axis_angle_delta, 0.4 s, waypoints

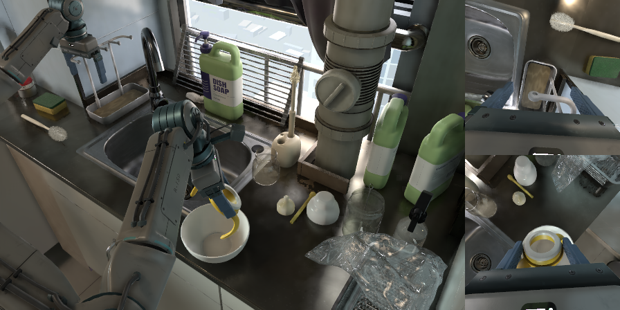R 460 -541 148, 19 -30 -94, -79 -61 3, 76. L 704 78 160, 0 0 -100, 0 100 0, 110. Camera -9 -841 744, 65 39 -66, 48 -88 -4

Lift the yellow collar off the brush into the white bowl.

right position: -0.2 0.0 -0.7; rotation: 0.84 0.48 0.25 0.5; gripper: 7.2
left position: 0.0 0.0 0.0; rotation: -0.29 -0.89 -0.34 0.1
